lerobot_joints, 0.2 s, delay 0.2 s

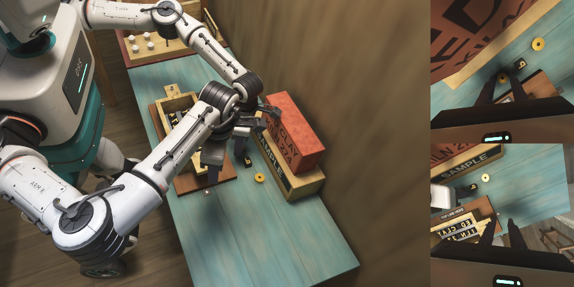R joints 112 41 -100 96 107 -93 66, 470 -200 153, 0 0 -100, -21 -98 0, 33. L joints 94 -6 -107 47 105 -81 39, 557 -29 17, 0 0 -100, -21 -98 0, 39. Torso joints 318. Base. Camera 437 -598 845, 4 57 -82, 100 -4 3
{"right_j1.pos": 112.3, "right_j2.pos": 41.2, "right_j3.pos": -100.4, "right_j4.pos": 96.3, "right_j5.pos": 107.1, "right_j6.pos": -92.9, "right_j7.pos": 66.0, "right_grip.pos": 25, "left_j1.pos": 94.4, "left_j2.pos": -5.9, "left_j3.pos": -106.7, "left_j4.pos": 47.3, "left_j5.pos": 104.8, "left_j6.pos": -80.6, "left_j7.pos": 39.2, "left_grip.pos": 31, "t1.pos": 317.6, "forward.pos": 0.0, "left.pos": 0.0, "turn_left.pos": 0.0}

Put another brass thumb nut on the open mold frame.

{"right_j1.pos": 112.3, "right_j2.pos": 41.2, "right_j3.pos": -100.4, "right_j4.pos": 96.3, "right_j5.pos": 107.1, "right_j6.pos": -92.9, "right_j7.pos": 66.0, "right_grip.pos": 25, "left_j1.pos": 94.2, "left_j2.pos": -6.0, "left_j3.pos": -106.7, "left_j4.pos": 47.2, "left_j5.pos": 104.7, "left_j6.pos": -80.4, "left_j7.pos": 39.2, "left_grip.pos": 0, "t1.pos": 317.6, "forward.pos": 0.0, "left.pos": 0.0, "turn_left.pos": 0.0}
